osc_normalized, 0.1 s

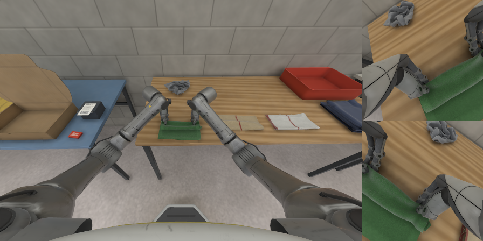R 646 -80 24, -38 11 -92, 92 9 -37, 4, tips 16 33 134, 25 53 135, 9 54 136, -11 53 132. L 654 99 24, -38 -12 -92, -92 8 37, 6, tips 15 -31 135, 25 -52 135, 7 -56 136, -11 -53 132. Base. Head 0 49. Camera 133 0 623, 66 0 -75, 0 -100 0

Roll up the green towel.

[-0.006, -0.005, 0.023, 0.014, -0.083, -0.014, 1.00, 0.000, 0.006, -0.006, 0.000, 0.000, 0.000, 0.000, 0.000, 0.000, 0.000, 0.000, 0.000, 0.001, 0.006, 0.023, 0.000, -0.083, 0.014, 1.00, 0.000, -0.008, -0.005, 0.000, 0.000, 0.000, 0.000, 0.000, 0.000, 0.000, 0.000, 0.000, 0.000, 0.000, 0.000, 0.000, 0.000]
